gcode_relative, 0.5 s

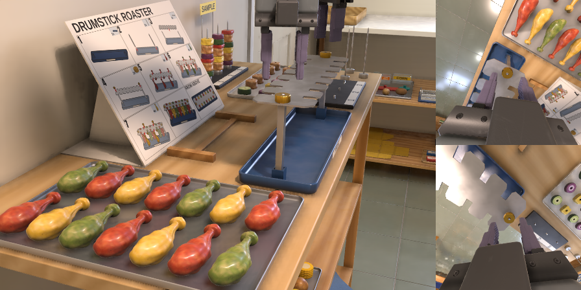R 281 -198 206, 0 0 -100, 78 -63 0, 43. L 283 191 205, 0 0 -100, 95 30 0, 43. Base. Camera 78 1004 397, 34 -87 -36, -93 -36 0

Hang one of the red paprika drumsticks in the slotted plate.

T1 G91 G1 X-0.4 Y0.1 Z0.2 A-0.1 B0.0 C0.1 S42.6
T2 G91 G1 X0.0 Y0.0 Z0.3
M100 (base) 37.6 95.3 -2.9
